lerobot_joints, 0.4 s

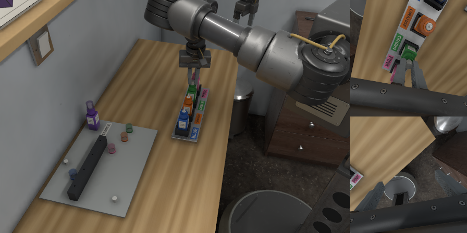R joints 107 33 -112 99 -76 12 155, 540 -265 204, 0 0 -100, 0 -100 0, 110. L joints 99 12 -113 98 -68 5 129, 506 101 128, 0 0 -100, 73 69 0, 13. Torso joints 768. Base. Camera -69 847 815, 48 -55 -68, -73 -68 3
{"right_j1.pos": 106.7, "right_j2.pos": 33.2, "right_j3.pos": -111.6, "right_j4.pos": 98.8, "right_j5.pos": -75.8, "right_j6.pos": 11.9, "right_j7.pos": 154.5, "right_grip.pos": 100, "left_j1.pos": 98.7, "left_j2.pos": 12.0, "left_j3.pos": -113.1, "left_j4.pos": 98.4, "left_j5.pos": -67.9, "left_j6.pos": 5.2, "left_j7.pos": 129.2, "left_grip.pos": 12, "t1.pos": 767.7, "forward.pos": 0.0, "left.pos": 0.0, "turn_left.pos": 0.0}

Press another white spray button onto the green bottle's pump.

{"right_j1.pos": 106.6, "right_j2.pos": 32.8, "right_j3.pos": -111.7, "right_j4.pos": 97.9, "right_j5.pos": -75.8, "right_j6.pos": 12.2, "right_j7.pos": 154.0, "right_grip.pos": 100, "left_j1.pos": 97.0, "left_j2.pos": 11.8, "left_j3.pos": -113.9, "left_j4.pos": 96.9, "left_j5.pos": -67.0, "left_j6.pos": 4.3, "left_j7.pos": 128.0, "left_grip.pos": 6, "t1.pos": 766.8, "forward.pos": 0.0, "left.pos": 0.0, "turn_left.pos": 0.0}
